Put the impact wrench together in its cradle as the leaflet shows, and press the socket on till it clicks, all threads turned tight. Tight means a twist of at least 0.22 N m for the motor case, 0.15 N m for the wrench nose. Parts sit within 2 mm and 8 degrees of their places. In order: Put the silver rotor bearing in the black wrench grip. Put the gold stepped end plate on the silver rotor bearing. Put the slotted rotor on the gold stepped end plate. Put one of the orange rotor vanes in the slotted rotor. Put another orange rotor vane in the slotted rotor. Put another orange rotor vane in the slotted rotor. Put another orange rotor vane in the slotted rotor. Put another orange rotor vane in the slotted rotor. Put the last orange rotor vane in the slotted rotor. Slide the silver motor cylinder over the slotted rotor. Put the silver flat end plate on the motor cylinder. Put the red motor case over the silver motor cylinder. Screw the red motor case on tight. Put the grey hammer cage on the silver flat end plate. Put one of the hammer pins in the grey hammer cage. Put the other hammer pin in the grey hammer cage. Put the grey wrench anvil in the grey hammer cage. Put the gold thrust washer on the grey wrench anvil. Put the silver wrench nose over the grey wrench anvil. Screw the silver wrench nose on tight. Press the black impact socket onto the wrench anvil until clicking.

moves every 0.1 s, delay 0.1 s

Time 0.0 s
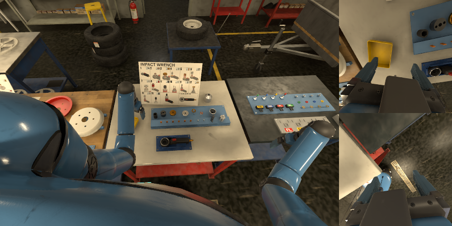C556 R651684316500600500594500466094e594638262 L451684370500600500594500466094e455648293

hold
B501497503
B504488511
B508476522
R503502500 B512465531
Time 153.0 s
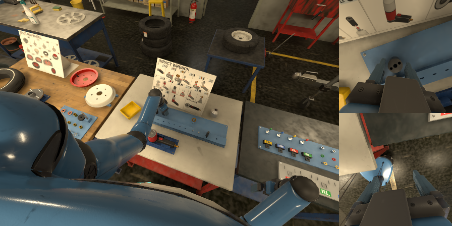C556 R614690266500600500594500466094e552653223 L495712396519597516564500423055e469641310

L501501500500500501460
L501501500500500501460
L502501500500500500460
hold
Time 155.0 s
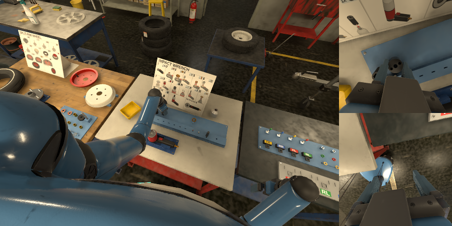C556 R614690265500600500594500466094e552653222 L494707392519597516562500422038e468644305

L488466463500505500500
L485465453500507500500
L483467447499509500500
L482472444499509500500
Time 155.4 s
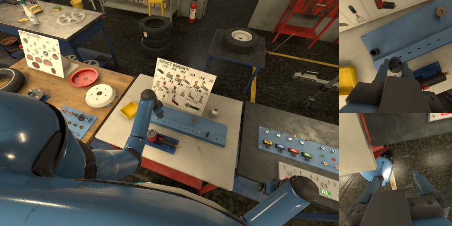C556 R614690266500600500594500466094e552653223 L487692373521597514554501416038e463650288

L482478445499509500500
L485488451499508500500
L488496459499506500500
L491501470500505501500
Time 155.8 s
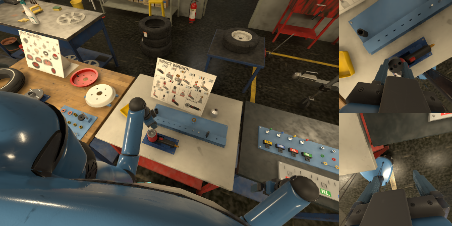C556 R614690266500600500594500466094e553653223 L480686353522597512545500411038e461653273

L495504481500503501500
L498505491
L500505498499501500500
L502505501
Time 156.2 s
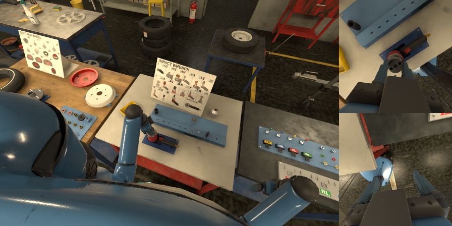C556 R614690266500600500594500466094e552653223 L477687346522597511542500409038e459653264

L502503501500500500500
L502501500
hold
hold
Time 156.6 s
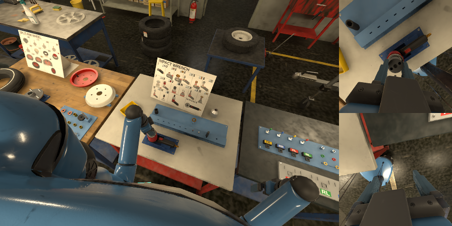C556 R614690266500600500594500466094e552653223 L477688346522597510541500409038e459653264

hold
hold
L501501501
hold
L502502501
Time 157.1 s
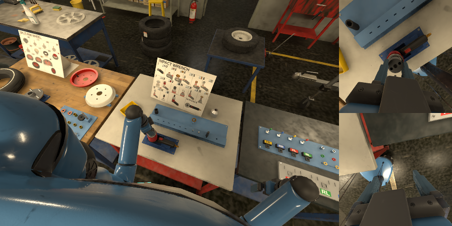C556 R614690266500600500594500466094e552653223 L477689346522597510541500409038e459653263

L502504500
L502505500
L501505500
L501504501
